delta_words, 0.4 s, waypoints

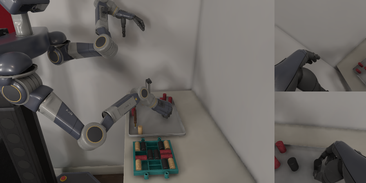R 138 575 882, 11 85 52, 98 0 -21, 13, tips 15 27 124, 15 67 126, 6 43 74, -9 40 66, -21 39 59. L -27 184 1131, 31 95 10, -95 30 8, 96, tips 15 12 123, 21 -106 124, 4 -106 125, -13 -107 122, -28 -104 102. Base. Camera 1471, -1 45 89, 100 2 0

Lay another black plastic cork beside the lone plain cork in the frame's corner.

R down 2 close 6t501504500i500494500m500500500r500500500l500500500 L right 0 B500500500
